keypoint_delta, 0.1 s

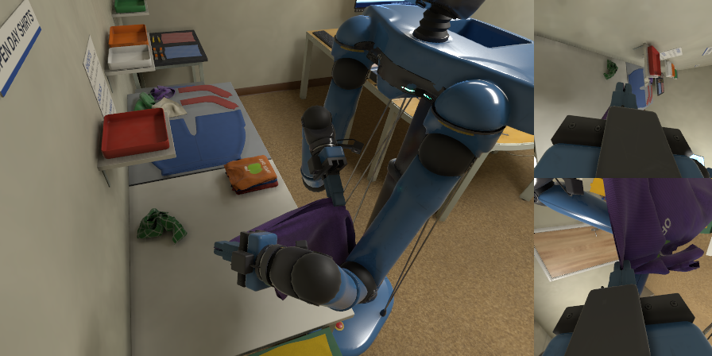R 180 534 499, 18 44 -88, -21 89 40, 4. L -73 531 363, -72 45 53, 4 -73 68, 3. Base. Camera 1023, 2 68 73, 100 -3 0

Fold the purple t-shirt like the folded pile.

R500505500500496498499504501 L501505500499503497499497503 B500500500
